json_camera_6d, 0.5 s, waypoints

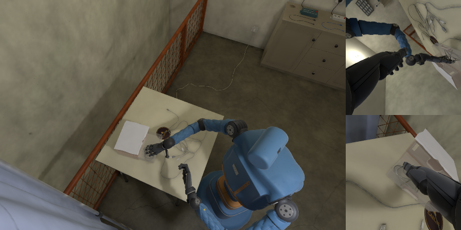R -104 298 1672, 12 53 84, -97 -10 21, 27, tips 58 103 74, 33 141 99, 6 153 101, -22 143 99. L 17 357 1369, -86 -45 24, -51 73 -46, 0, tips 67 -95 79, 27 -80 104, 6 -85 111, -16 -79 105. Camera 2377, 3 -52 -85
{"right": {"position": [-0.104, 0.298, 1.672], "rotation": [-0.195, 0.841, -0.504, -0.973, -0.101, 0.208], "gripper": 0.027, "thumb": [0.058, 0.103, 0.074], "index": [0.033, 0.141, 0.099], "middle": [0.006, 0.153, 0.101], "ring": [-0.022, 0.143, 0.099]}, "left": {"position": [0.017, 0.357, 1.369], "rotation": [-0.030, 0.524, 0.851, -0.507, 0.726, -0.464], "gripper": 0.000, "thumb": [0.067, -0.095, 0.079], "index": [0.027, -0.080, 0.104], "middle": [0.006, -0.085, 0.111], "ring": [-0.016, -0.079, 0.105]}}

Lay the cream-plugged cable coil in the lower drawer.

{"right": {"position": [-0.106, 0.308, 1.680], "rotation": [-0.266, 0.816, -0.513, -0.964, -0.208, 0.168], "gripper": 0.028, "thumb": [0.058, 0.103, 0.075], "index": [0.033, 0.144, 0.095], "middle": [0.006, 0.153, 0.101], "ring": [-0.022, 0.148, 0.090]}, "left": {"position": [0.016, 0.357, 1.368], "rotation": [-0.028, 0.522, 0.852, -0.505, 0.728, -0.463], "gripper": 0.000, "thumb": [0.067, -0.095, 0.079], "index": [0.027, -0.081, 0.104], "middle": [0.006, -0.084, 0.111], "ring": [-0.016, -0.079, 0.105]}}
